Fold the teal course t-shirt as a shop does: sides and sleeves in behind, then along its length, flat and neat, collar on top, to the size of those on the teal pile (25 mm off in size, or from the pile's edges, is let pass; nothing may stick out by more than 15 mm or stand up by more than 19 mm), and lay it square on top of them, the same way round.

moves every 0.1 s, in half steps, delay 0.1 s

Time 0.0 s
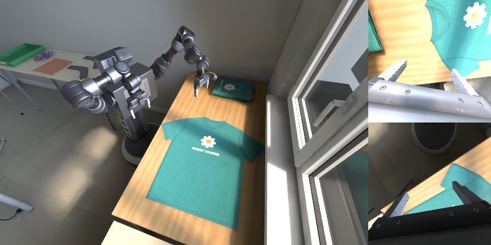C549 R429680431500600500565500576110e377615396 L525685481500600500435500424110e500613540

hold
R500496500 L500496500
R500486500e500486500 L500486500e500486500
R500472500e500472500 L500472500e501472501
R499458501e500458500 L500458500e500458500
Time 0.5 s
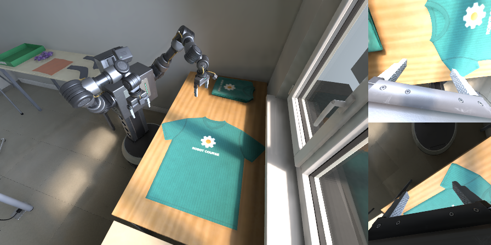C549 R429678431500600500565500576110e377614396 L525683481500600500435500424110e499612540

R499448501e497452503 L499448501e496452499
R500444500e497450506 L500444500e494450497
R500452500e499454501 L500450500e499454499
R500454500e500454500 L500454500e499454499
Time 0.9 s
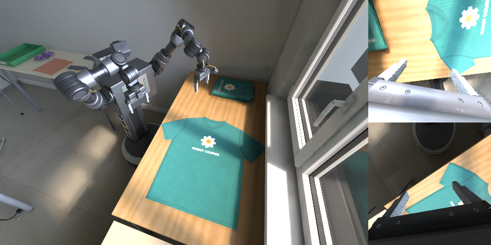C549 R429667431500600500565500576110e376604397 L525672481500600500435500424110e499603540

R500456500e500456500 L500456500e500456500
R500454500e500456500 L500456500e500456500
R500458500e501458499 L499458501e501458501
R500460500e501458499 L499460501e501458501
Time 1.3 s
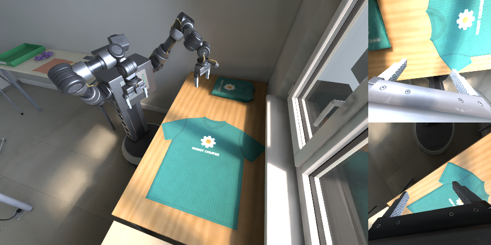C549 R429658431500600500565500576110e376595397 L525663481500600500435500424110e498593540

R500460500e500458500 L500458500e500458500
R500456500e500458500 L500456500e499458499
R500458500e500460500 L500460500e500460500
R500462500e500460497 L500462500e503460500
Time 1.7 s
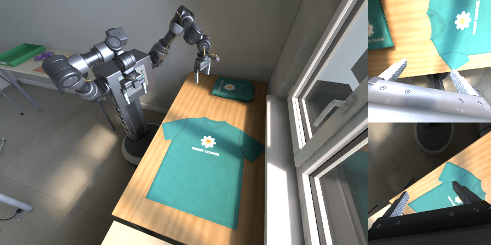C549 R429650431500600500565500576110e376587397 L525654481500600500435500424110e499585540

R499472501e504464493 L500472500e509464503
R500484500e503478494 L500484500e507476501
hold
L500500500
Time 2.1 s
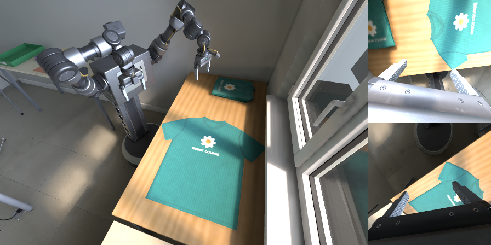C549 R429645431500600500565500576110e377580396 L525650481500600500435500424110e500578540

hold
hold
hold
B500500499
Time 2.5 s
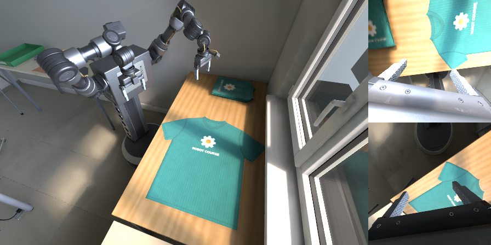C549 R429645431500600500565500576110e377580396 L525650481500600500435500424110e500578540

B500500493
B500500484
B500500473
R496500499 L497498497 B500500463
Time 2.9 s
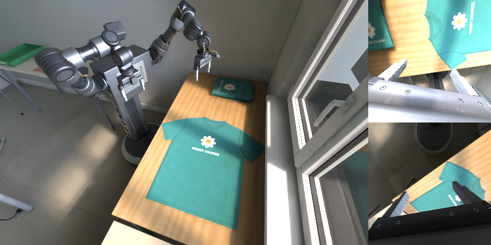C549 R427645430500600500567500574110e374580396 L524650477500600500433500426110e500578538

B500500453
L497500497 B500500444
R499500499 B500500436
L497500497 B500500430
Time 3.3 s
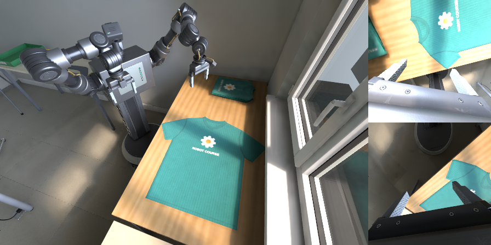C549 R414645425500600500577500564110e359580398 L517650457500600500423500436110e502578523

B500500425
R497498500 L499498499 B500500420
B500500417
B500500415
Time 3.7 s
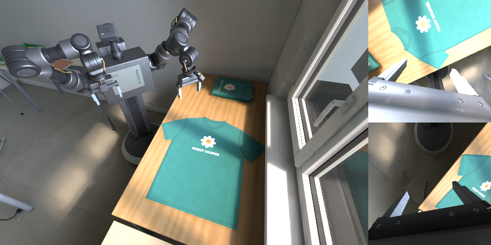C549 R393645420500600500589500546110e334580406 L500650430500600500411500454110e500578498

B500500416
B500500416
B500500419
B500500422
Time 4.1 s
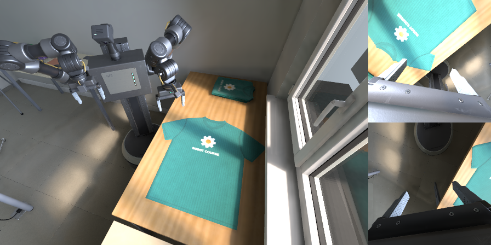C549 R369645421500600500597500523110e309580421 L476650404500600500403500477110e492578470

B500500428
B500500435
B500500441
L501500501 B500500451
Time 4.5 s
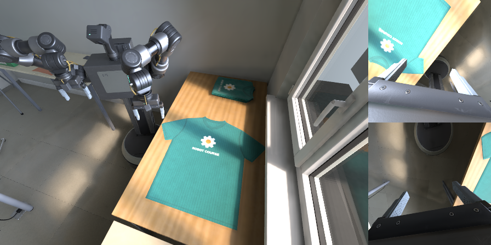C549 R350645426500600500600500503110e290580439 L451649388500600500400500497110e480578449

R503500500 B500500459
B500500469
L504500501 B500500480
B500500491
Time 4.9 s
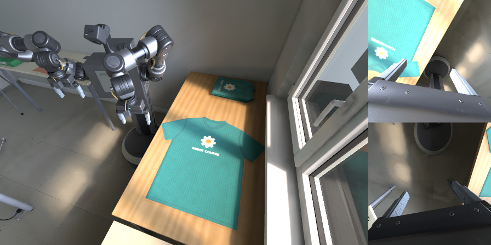C549 R340645430500600500600500492110e282580451 L437650382500600500400500508110e471578438

R503500500 B504500498
B513500501
B525500501
R500502492 B537500500
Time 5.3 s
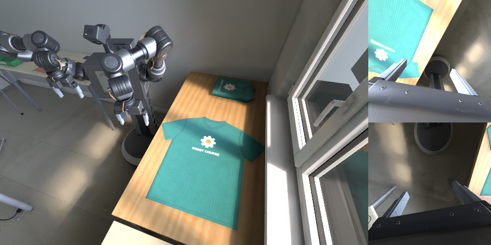C549 R340645429500600499600500491110e281580451 L436649379500600499400500509110e470578434

B547500500
B555500500
B561500500
B566500500
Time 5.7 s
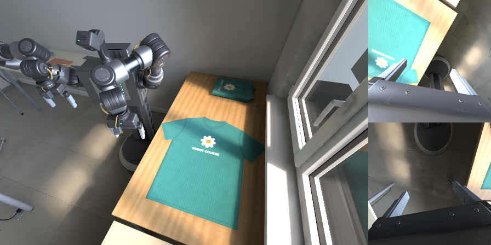C549 R338645408500600500600500491110e279580433 L434649358500600500400500509110e468578416

B569500500
B570500500
B570500500
B567500500
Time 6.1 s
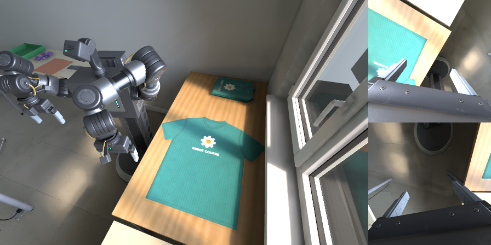C549 R336645379500600500600500491110e277580405 L432650330500600500400500509110e466578388

B560500500
B554500500
B544500501
B535500500
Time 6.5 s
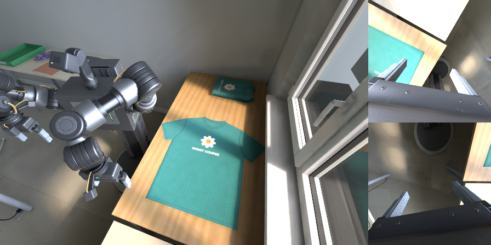C549 R333645354500600500600500491110e275580379 L429650305500600500400500509110e463578363

R500498506 B524500500
B512500500
L502496507 B503500503
B500500508
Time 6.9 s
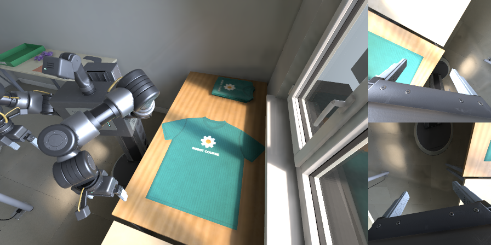C549 R333645346500600500600500491110e274580368 L429650296500600500400500509110e463578352

B499500517
B500500526
B500500534
R503500497 B500500542
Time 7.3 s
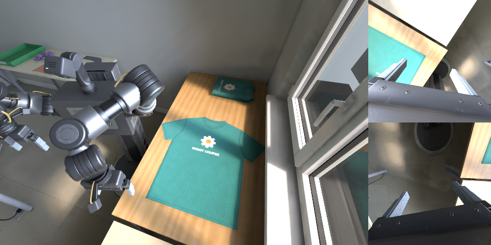C549 R337645344500600500600500497110e276580364 L436649300500600500400500503110e466578356

L503500503 B499500548
B500500556
L503498503 B500500562
B500500569
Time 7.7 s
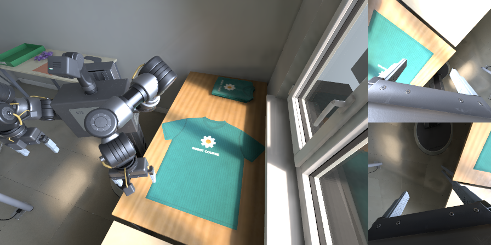C549 R351645340500600500599500511110e287580351 L455649311500600500401500489110e476578369

R503500500 B500500572
L501500501 B500500578
B500500581
R501500501 B500500584
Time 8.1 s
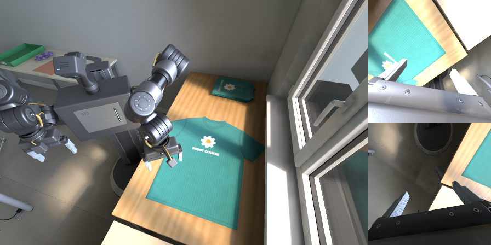C549 R371645336500600500595500532110e305580335 L479650330500600500405500468110e487578391

B500500587
B500500589
L500500503 B500500587
B500500587
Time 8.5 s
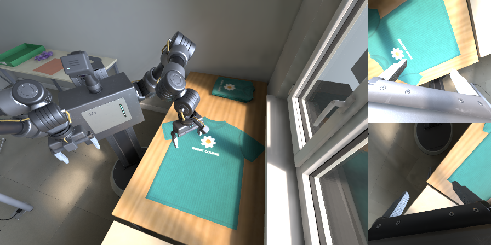C549 R396645338500600500584500554110e332580320 L502650358500600500416500446110e494578419

B500500586
B500500585
B500500583
B500500580
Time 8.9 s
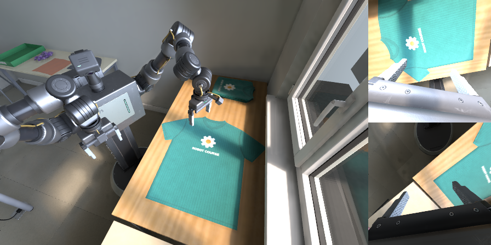C549 R418645345500600500568500573110e361580313 L516650391500600500432500427110e494578448

B500500574
L499498499 B500500568
B500500563
B500500558
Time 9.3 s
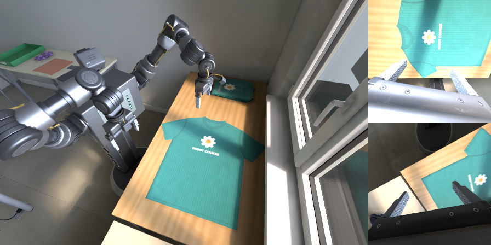C549 R435645356500600500551500586110e387580312 L521649421500600500449500414110e488578473

R499500499 B500500552
B500500544
L499500499 B500500536
R497500497 B500500528
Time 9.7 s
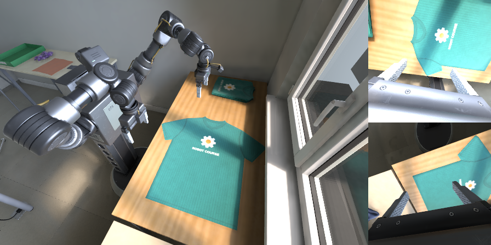C549 R446645365500600500539500592110e405580315 L522650442500600500461500408110e480578490

L499500496 B500500520
B500500511
L500500497
hold
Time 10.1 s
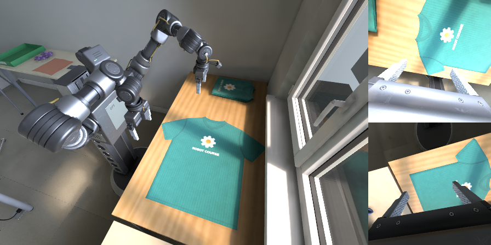C549 R449645369500600500534500594110e413580317 L521650449500600500466500406110e476578496

hold
hold
hold
R501502499500504500500 L499502501500502500500
R501506496500510500500e492496500 L499506501500504500500
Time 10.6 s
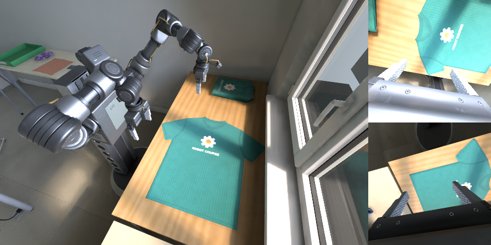C549 R449645369500600500534500594110e413580317 L521650449500600500466500406110e476578496

R501512493500520500500e486492500 L500512503500506500500
R501516490500526500496e482490499 L499516504500508500496
R504522487500536500500e482490499 L497520506500512500500
R504528484500544500497e479490499 L497524506500514500493
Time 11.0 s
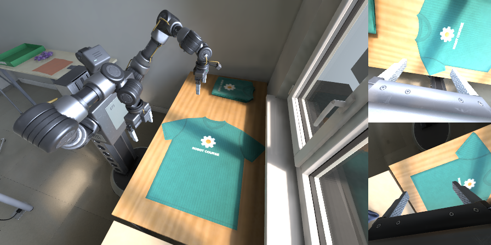C549 R449647367500600500545500589107e410579317 L521652449500600500462500407110e477579497

R505532483500552500500e479490499 L499530507500518500500
R507534479500558500497e490500493 L499534507500520500500
R508538477500562500500e503514483 L499536510500520500500
R507540476500564500500 L497538509500520500495
